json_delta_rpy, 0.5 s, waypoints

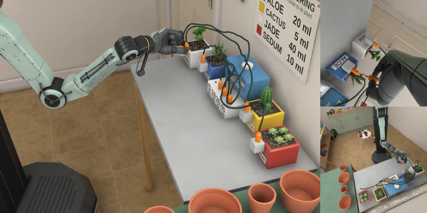R 750 170 166, 99 5 -14, -6 99 -11, 3, tips 24 38 129, 24 67 131, 8 55 75, -13 52 67. Camera 792 -1160 907, -10 79 -61, 99 9 -5

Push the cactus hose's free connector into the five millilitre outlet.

{"arm": {"position": {"x": 57.1, "y": -58.6, "z": -25.1}, "rotation": {"roll": 8.4, "pitch": 2.4, "yaw": -6.8}, "grip": 0.00, "thumb": {"thumb_x": 0.2, "thumb_y": 16.1, "thumb_z": -7.5}, "index": {"index_x": 3.5, "index_y": -15.0, "index_z": -9.0}, "middle": {"middle_x": 0.0, "middle_y": 0.0, "middle_z": 0.1}, "ring": {"ring_x": 0.0, "ring_y": 0.0, "ring_z": 0.1}}}
